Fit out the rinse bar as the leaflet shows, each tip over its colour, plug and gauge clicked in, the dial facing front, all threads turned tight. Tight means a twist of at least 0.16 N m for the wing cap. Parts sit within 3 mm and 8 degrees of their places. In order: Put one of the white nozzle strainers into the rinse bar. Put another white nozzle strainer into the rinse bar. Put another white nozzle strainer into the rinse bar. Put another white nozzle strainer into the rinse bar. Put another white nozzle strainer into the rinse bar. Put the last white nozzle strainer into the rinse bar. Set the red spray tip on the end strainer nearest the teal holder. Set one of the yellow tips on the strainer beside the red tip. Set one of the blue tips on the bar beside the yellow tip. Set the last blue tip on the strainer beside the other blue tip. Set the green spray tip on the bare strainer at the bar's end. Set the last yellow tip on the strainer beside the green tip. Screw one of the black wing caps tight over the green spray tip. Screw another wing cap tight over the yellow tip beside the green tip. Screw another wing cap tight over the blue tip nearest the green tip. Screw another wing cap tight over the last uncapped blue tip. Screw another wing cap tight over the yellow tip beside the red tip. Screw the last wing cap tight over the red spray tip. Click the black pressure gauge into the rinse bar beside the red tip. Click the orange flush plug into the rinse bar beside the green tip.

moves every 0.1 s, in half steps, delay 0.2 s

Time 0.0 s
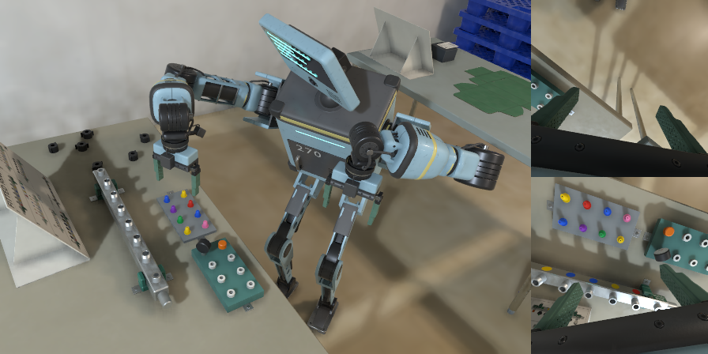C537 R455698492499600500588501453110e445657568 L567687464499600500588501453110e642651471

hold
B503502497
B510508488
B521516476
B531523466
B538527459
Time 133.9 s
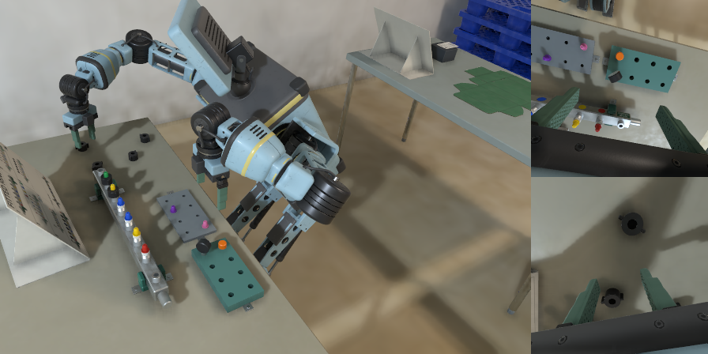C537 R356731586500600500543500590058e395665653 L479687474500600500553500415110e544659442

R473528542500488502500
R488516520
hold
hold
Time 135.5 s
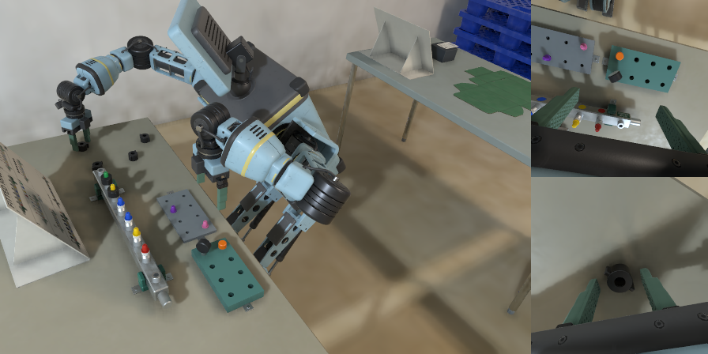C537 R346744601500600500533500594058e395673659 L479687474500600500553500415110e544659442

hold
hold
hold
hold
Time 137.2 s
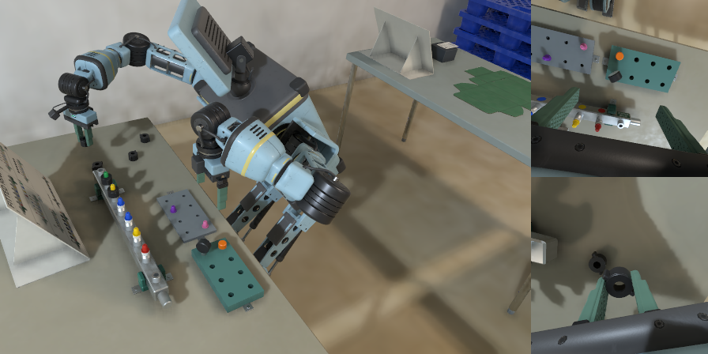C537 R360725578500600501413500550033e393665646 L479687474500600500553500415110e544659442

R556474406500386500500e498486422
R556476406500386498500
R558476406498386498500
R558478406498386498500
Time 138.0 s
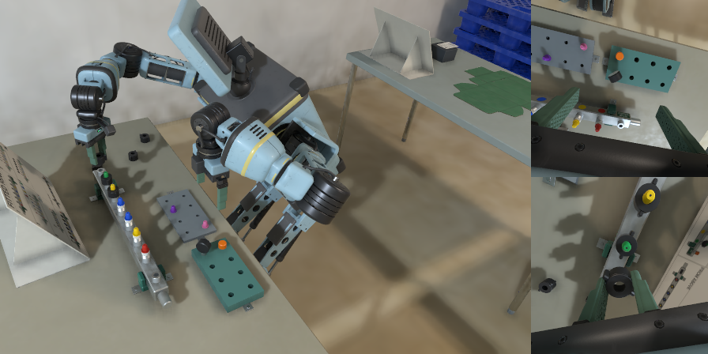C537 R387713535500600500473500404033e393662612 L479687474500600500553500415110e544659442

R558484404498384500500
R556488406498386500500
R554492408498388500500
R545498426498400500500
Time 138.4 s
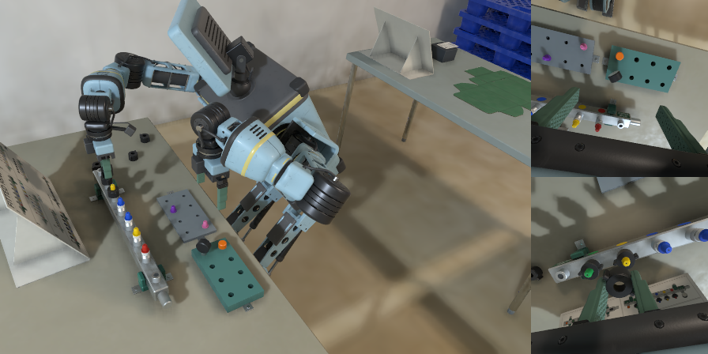C537 R399709514500600500555500417033e400662592 L479687474500600500553500415110e544659442

R533504447498418500500
R517504474500452500500
R505500491500482500500
hold
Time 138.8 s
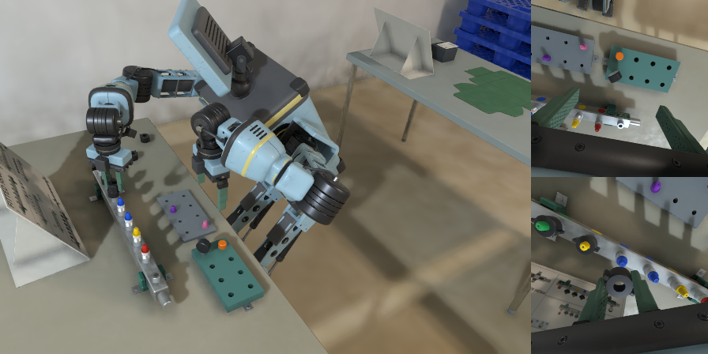C537 R410709498501600500597499475033e411665575 L479687474500600500553500415110e544659442

hold
R504520512
R505540520
R502558516500500500500
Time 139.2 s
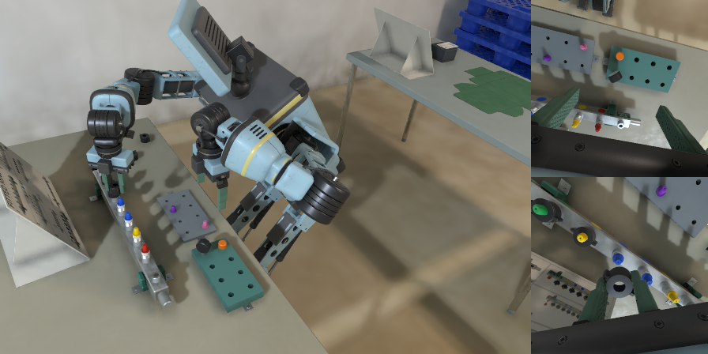C537 R410709497501600500599499483033e412665574 L479687474500600500553500415110e544659442

R501562506
R500554500
R500538500
R500524500e498504500
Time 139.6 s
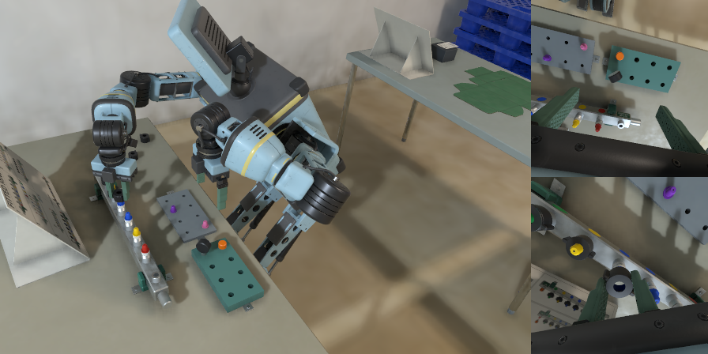C537 R411718500500600500599500483033e408671577 L479687474500600500553500415110e544659442

R500516500
R500510500
hold
hold
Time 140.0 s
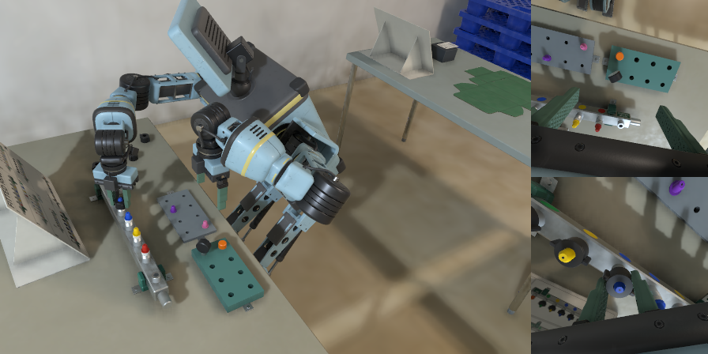C537 R411725500500600500599500483033e407672578 L479687474500600500553500415110e544659442

R498506502
R499504504
hold
R496502503
R496502499
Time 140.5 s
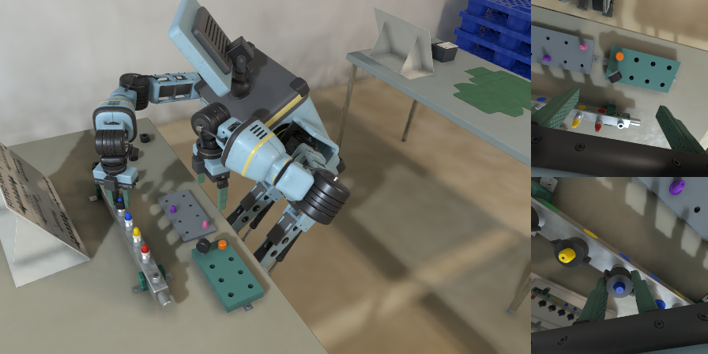C537 R411725500500600499599500483033e407672578 L479687474500600500553500415110e544659442

hold
R499502496
R501504496
R502506500
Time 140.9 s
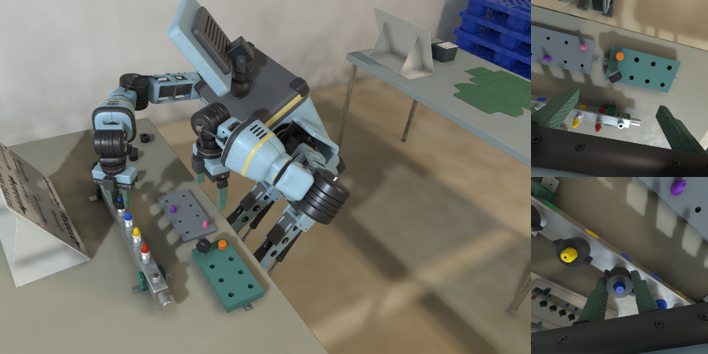C537 R410725500500600500599500483033e407672578 L479687474500600500553500415110e544659442

R502504502
R500502502
R500502502
hold
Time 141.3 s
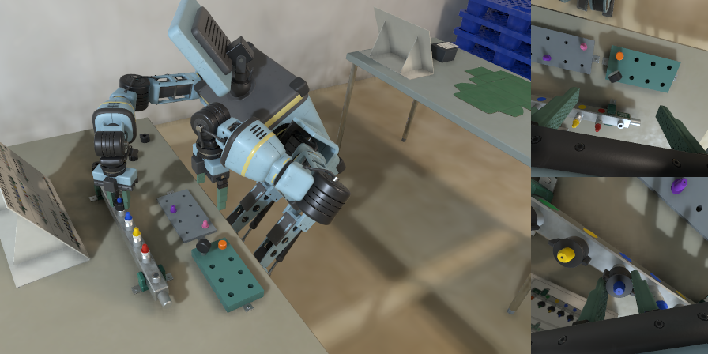C537 R411726500500600500599500483033e407673578 L479687474500600500553500415110e544659442

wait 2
R500504500500506500500
R500506500500544500500
R500506500502586500500
R500506500502606500500
R500506500502610500500
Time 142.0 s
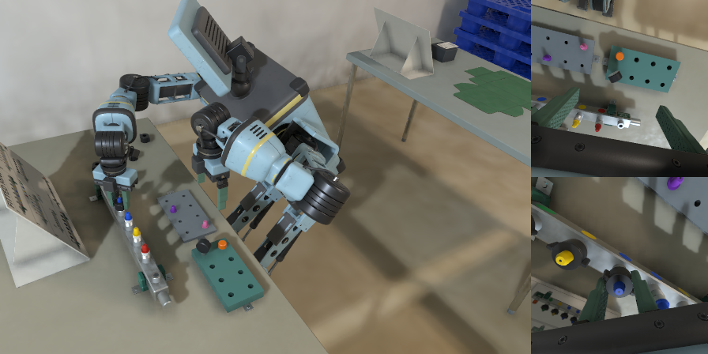C537 R411726500500600500596500470033e407673577 L479687474500600500553500415110e544659442

R500506500502610500500
R500506500502612500500
R500506500502612502500e504488499
R500506500502612502500
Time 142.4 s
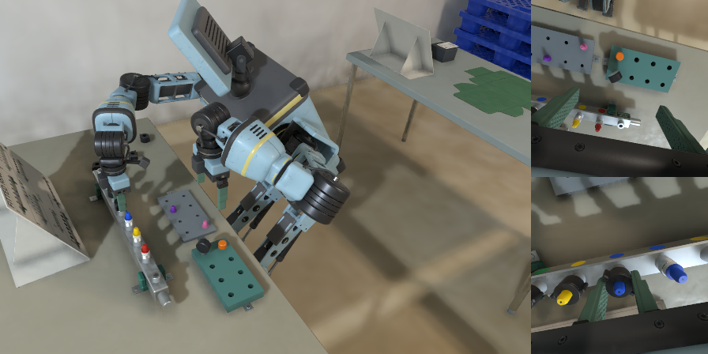C537 R410726500500600500555500416033e407672578 L479687474500600500553500415110e544659442

R502504500502610500500
R502504500502610500500
R502504500502610500500
R502504498502610500500
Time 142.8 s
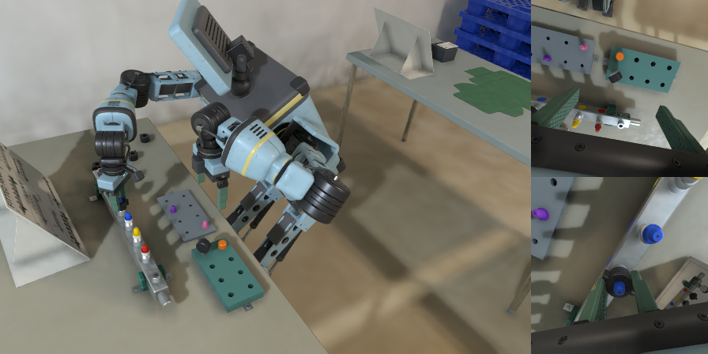C537 R410726500500600499467499406033e407670578 L479687474500600500553500415110e544658442

R502504498502610498500e507488493
R502504498502612498500
R502504498502612498500
R502504498502610500500
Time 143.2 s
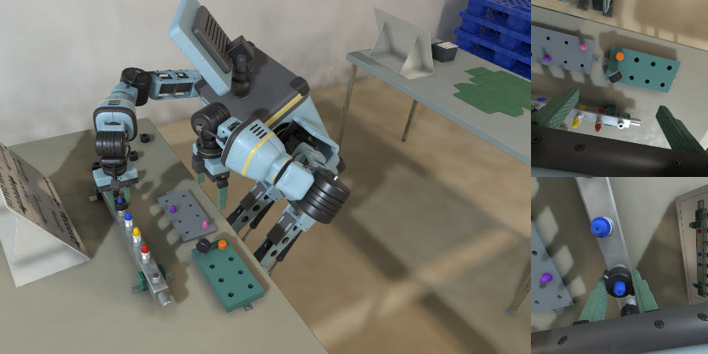C537 R410726500499600500409499459033e408667578 L479687474500600500553500415110e544659442

R502504498502610500500
R502504498500610500500
R500504498500610500500
R500504498500610500500e509482493
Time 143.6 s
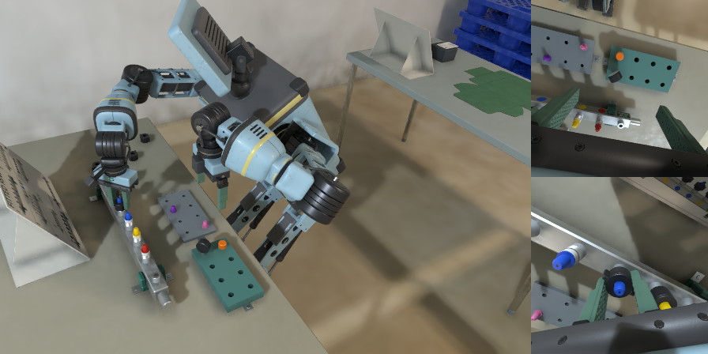C537 R411726500500600500408500539033e409665577 L479687474500600500553500415110e544659442

R500504498502610500500
R500504498502610500500
R500504498502610500500
R500504498502610500500
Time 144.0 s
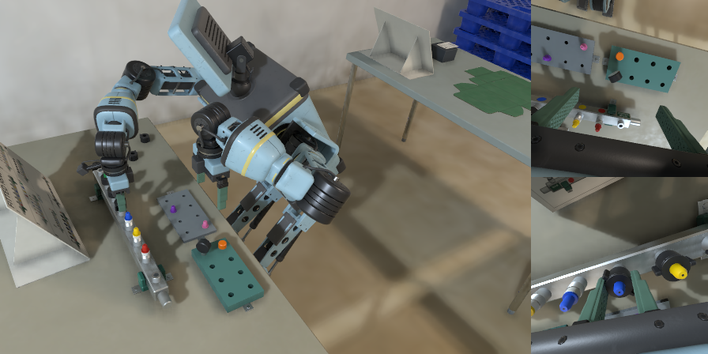C537 R411727500500600500455500589033e411662577 L479687474500600500553500415110e544659442

R500504498502610500500
R500504498502610500500
R500504498502610500500
R500504498502604500500
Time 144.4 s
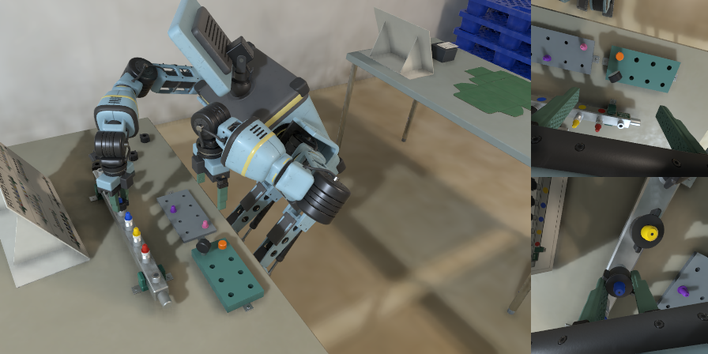C537 R411727500500600499535500594033e412659577 L479687474500600500553500415110e544659442

R500504500502570500500
R500504500502530498525
R502504500502486498500
R502502500500450500500e498504500
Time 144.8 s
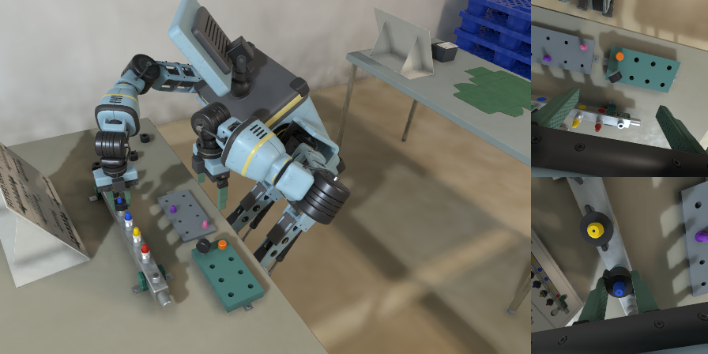C537 R411727500499600499590501544033e414656576 L479687474500600500553500415110e544659442

R500498500500420500500
R500498500500404500500
R500500500500398500500
R500500500498398500500
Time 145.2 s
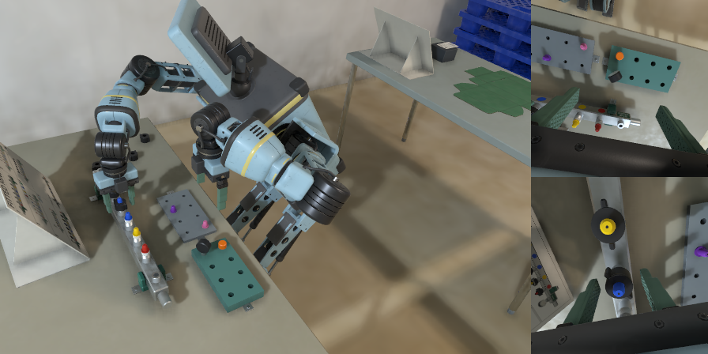C537 R411727500500600500575500566058e413657576 L479687474500600500553500415110e544659442

R498500500498398500500
R500502500500398500500
R500500500500396500500
R500500500500396500500e496508503
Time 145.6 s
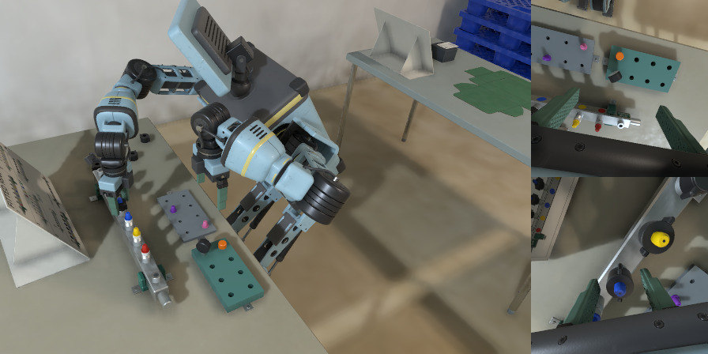C537 R411727500500600500518500598058e411661577 L479687474500600500553500415110e544659442

R500500502498398500500
R500500500498398500500
R498502500500398498500
R498502500500398500500
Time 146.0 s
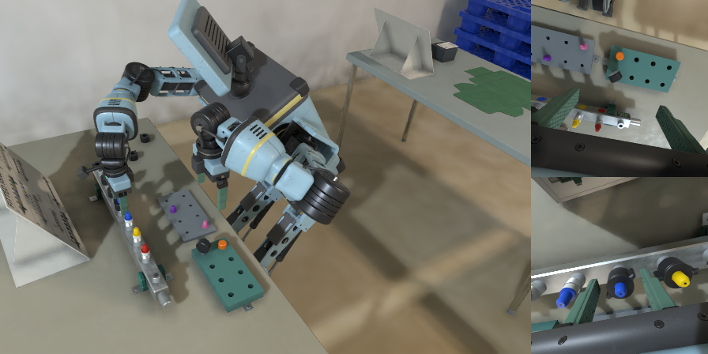C537 R411727500500600500437500578058e410663577 L479687474500600500553500415110e544659442

R500500500500398500500
R500500500498398500500
R500500500498396500500
R500500500500398500500e500502500
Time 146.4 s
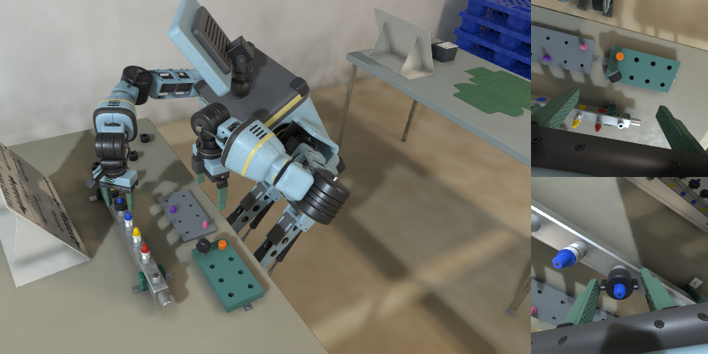C537 R410727500500600500403500522058e409667577 L479687474500600500553500415110e544659442

R502500500500398500500
R500500500500404500469
R500502500500438500500
R500500500500474498500
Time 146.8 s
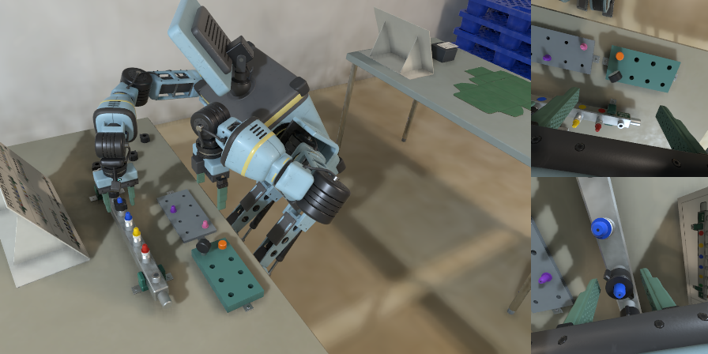C537 R411727500499600500419500441058e408668577 L479687474500600500553500415110e544659442

hold
R500500500500500500500
hold
hold
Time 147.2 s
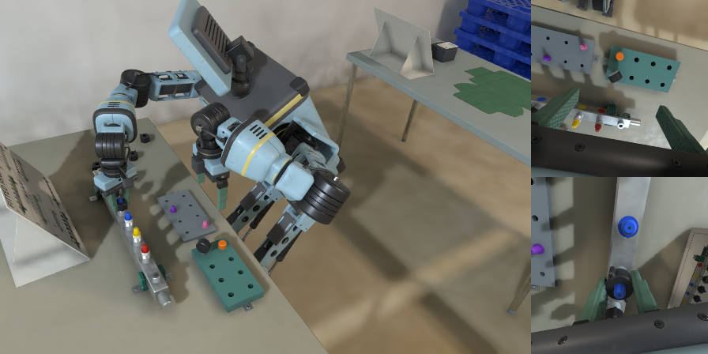C537 R411727500500600500440500420032e408669577 L479687474500600500553500415110e544659442

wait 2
R500500500500546500500
R500500500500590500500
R500500500502608500500
R500500500502610500500
R500500500502610500500
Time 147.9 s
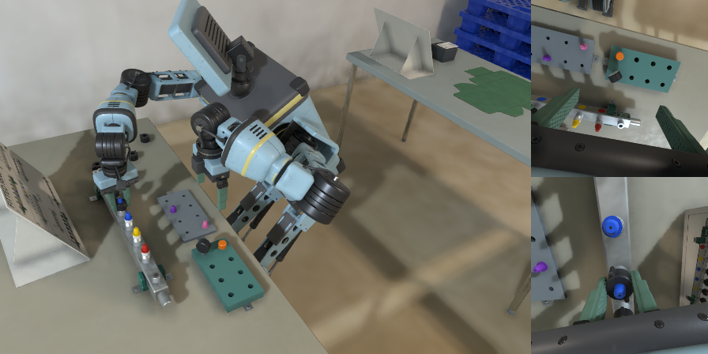C537 R411727500500600500423500436032e408669578 L479687474500600500553500415110e544659442

R500500500502610500500e508484497
R500500500502608500500
R502500500502608500500
R502498500502610500500
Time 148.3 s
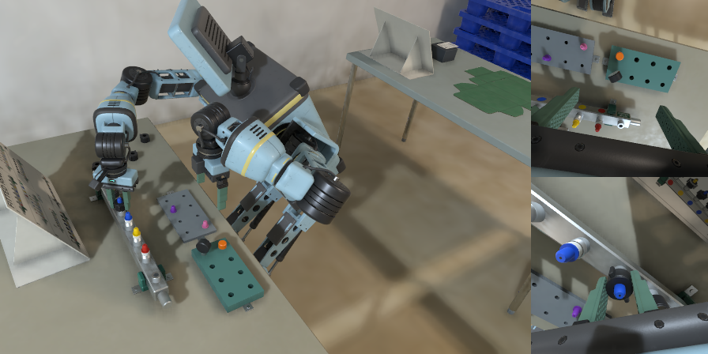C537 R411727500500600499401500511032e409666577 L479687474500600500553500415110e544659442

R502498500502610498500
R502498500502610498500
R502498500502610500500
R502498500502610500500e511480494
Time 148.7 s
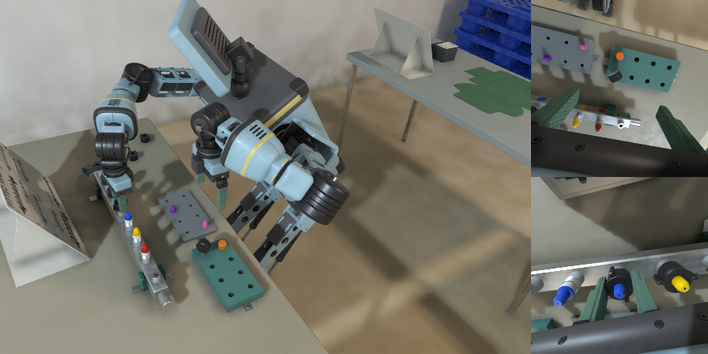C537 R410727500500600500448500585032e410664577 L479687474500600500553500415110e544659442

R502498498502610500500
R502498498502610500500
R502498498502608500500
R502498498502610500500
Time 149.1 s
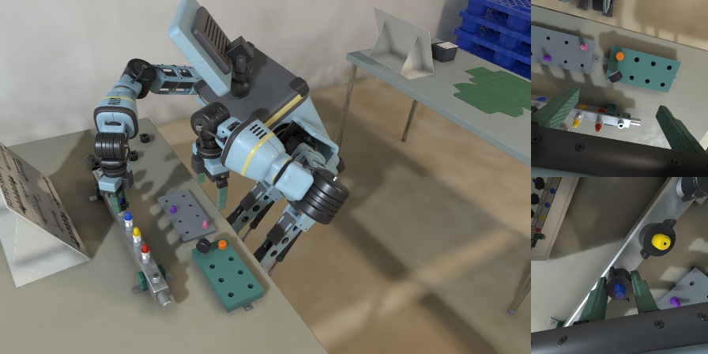C537 R410728500500600500527500596032e411660577 L479687474500600500553500415110e544659442

R502498498502604498500
R502498498502570498500
R502498498502530498526
R502498498500486498500
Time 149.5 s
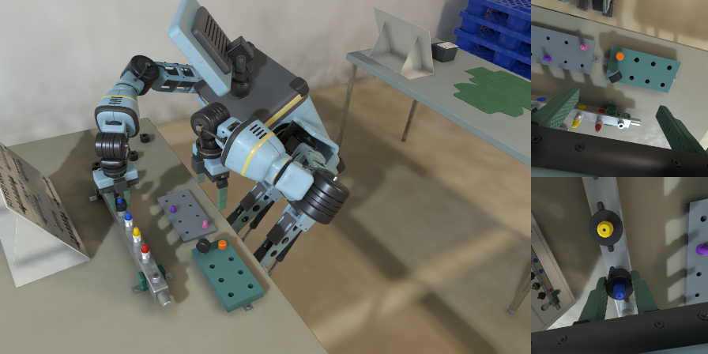C537 R410728500500600499588501548032e413657576 L479687474500600500553500415110e544659442

R502498498500448500500
R500502500500418500500
R498500500500400500500
R498500502500392500500e492514499
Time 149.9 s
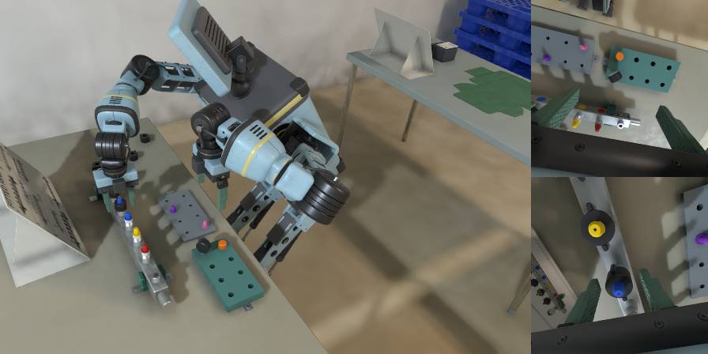C537 R411727500500600499585501552058e413657576 L479687474500600500553500415110e544659442

R500500500500390500500
R500502500500390500500
R500502500500392500500
R500500500500392500500
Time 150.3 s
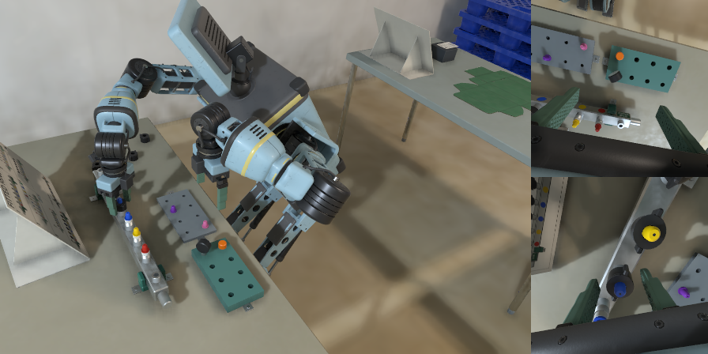C537 R411727500500600500534500594058e412660576 L479687474500600500553500415110e544659442

R500500500498390500500
R500500500498390500500
R500500500500390498500
R500500500500392500500e498508500
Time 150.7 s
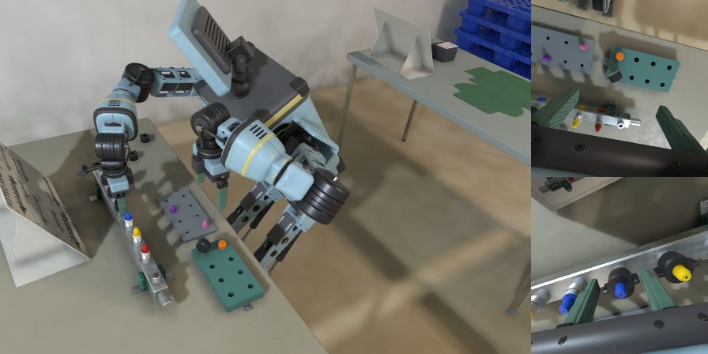C537 R411727500500600500446500584058e410664577 L479687474500600500553500415110e544659442

R498500500498392500500
R500500500498390500500
R500500500500390500500
R500500500500390500500
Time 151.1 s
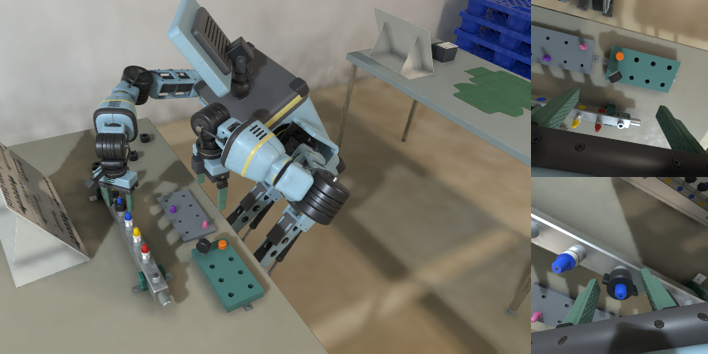C537 R411728500500600500404500529058e409667577 L479687474500600500553500415110e544659442

R500500500500390498500
R500502500500390500500e498506502
R500500500498398500468
R500500500500434500500
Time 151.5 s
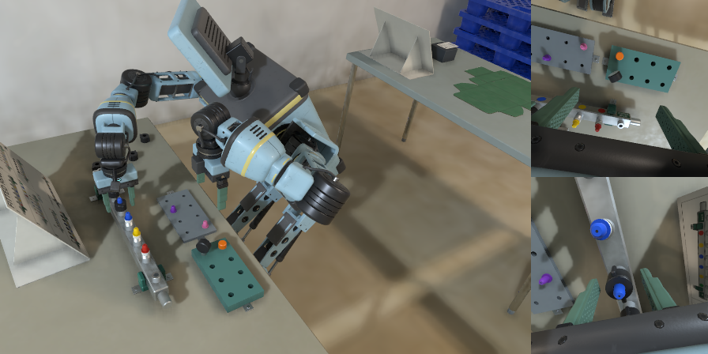C537 R411727500500600500419500441058e408670577 L479687474500600500553500415110e544659442

R500502502500474500500
R500500500500494500500
hold
hold
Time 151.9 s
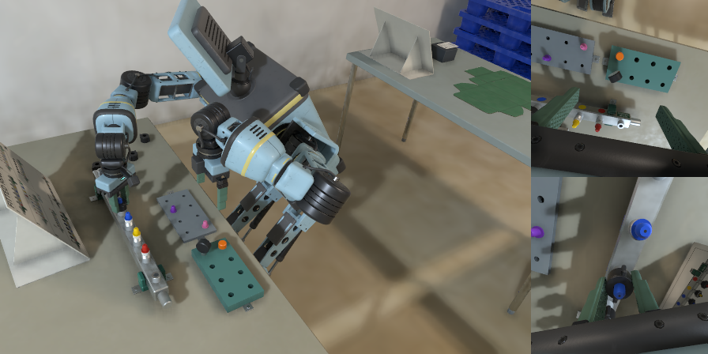C537 R411728500500600500458500409033e408670577 L479687474500600500553500415110e544659442

R500500498500546500500
R500500498500590500500
R500500498500608500500
R500500498500610500500
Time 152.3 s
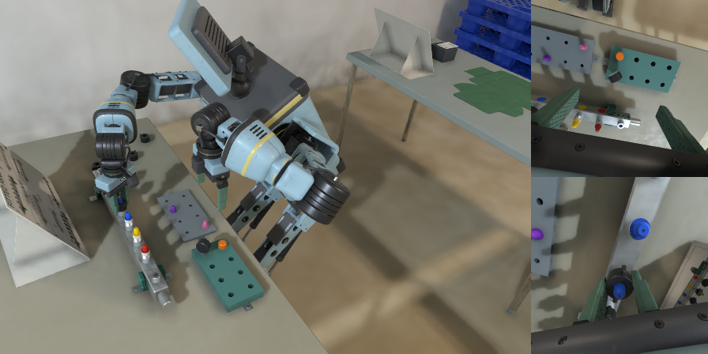C537 R411728500500600500447500415033e408670577 L479687474500600500553500415110e544659442

R500500498502610500500e506484501
R500500498502610500500
R500500498502610500500
R500500498502610500500
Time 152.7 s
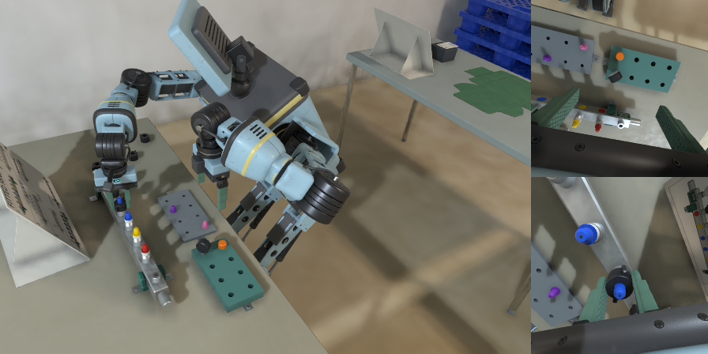C537 R411728500500600500405500470033e408668577 L479687474500600500553500415110e544659442

R500500498500610500500
R502500498500610500500
R502500498502612500500e510482499
R502500498502610500500
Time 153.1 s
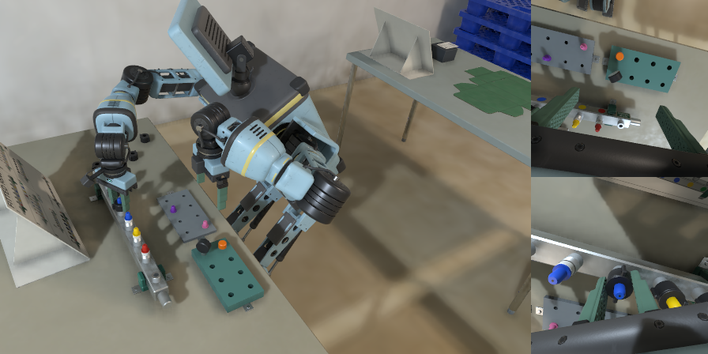C537 R411728500500600500412500548033e409666577 L479687474500600500553500415110e544658442

R502500498502610500500
R502500498502610500500
R502500498502608500500
R502498498502608500500
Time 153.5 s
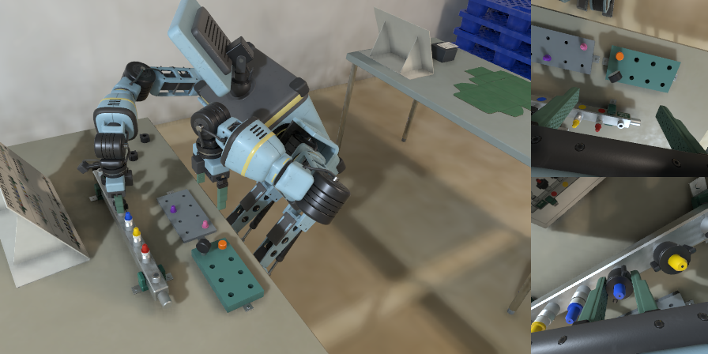C537 R410728500500600500475500597033e410662577 L479687474500600500553500415110e544659442

R502498498502610500500
R502498498502604500500
R500500500502566500500
R498500500502528500504
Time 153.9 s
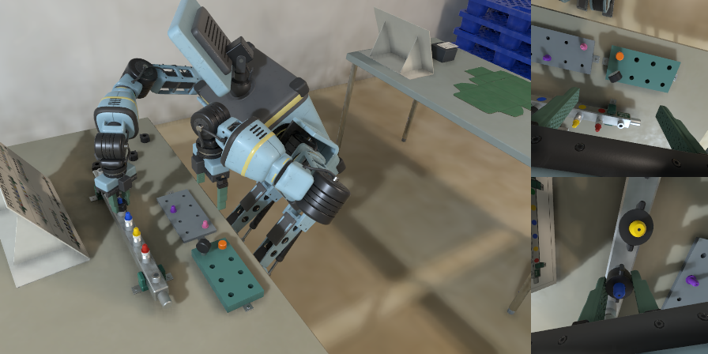C537 R411728500500600500552500585033e412659576 L479687474500600500553500415110e544659442

hold
hold
hold
hold
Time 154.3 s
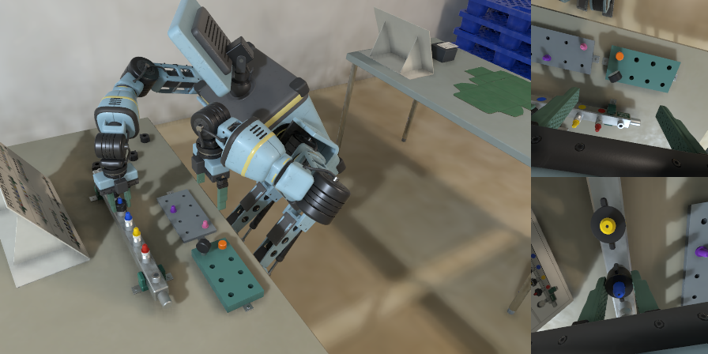C537 R411728500500600500580500559033e413658576 L479687474500600500553500415110e544659442

R498500500500502500525
hold
hold
R502500502
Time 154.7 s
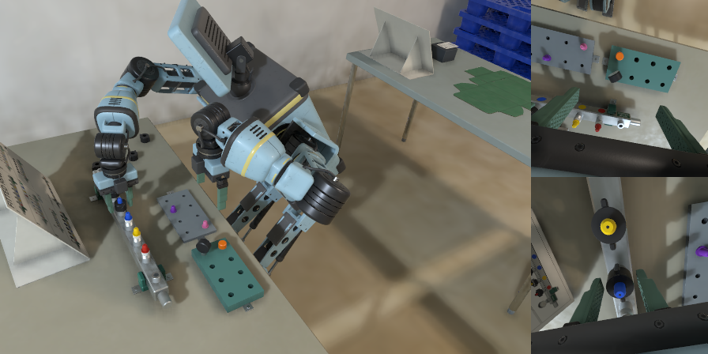C537 R410728500500600500581500559054e413658576 L479687474500600500553500415110e544659442

R502486502500488500500
R500464500500464500500
R498444512500438500500e498476514
R495436535500416500500e485466538
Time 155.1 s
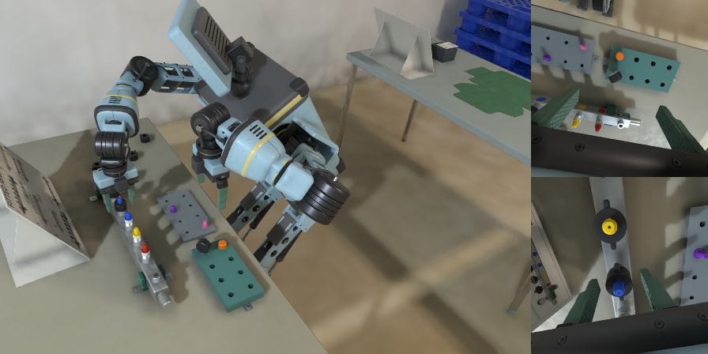C537 R411727500500600500579500561058e413658576 L479687474500600500553500415110e544659442

R491442566500404500500e466466567
R486466593500400500500e452476593
R482486609500398500500e446488610
R483500615500400498500e448500614
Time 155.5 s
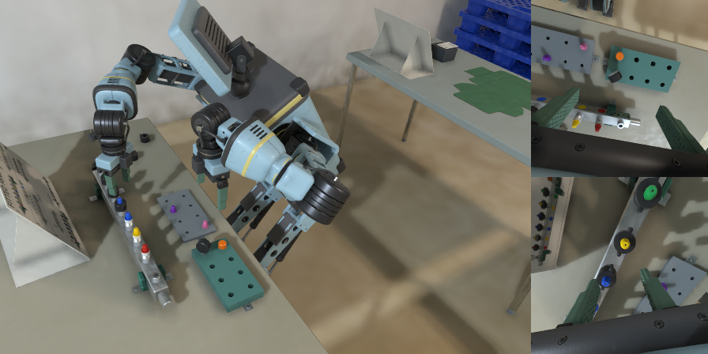C537 R409714510500600500524500597058e409652584 L479687474500600500553500415110e544659442

R483510615500402498500e455510615
R483518613500406500500
R483522613500410500500
R485526613500414500500
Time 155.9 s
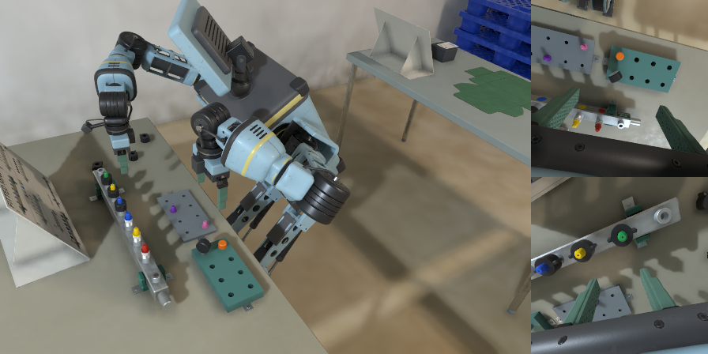C537 R405713531500600500460500592058e398651608 L479687474500600500553500415110e544659442

R484530611500416500500
R484534609502418500500e496532607
R484538609502422500500
R484542607500426498500
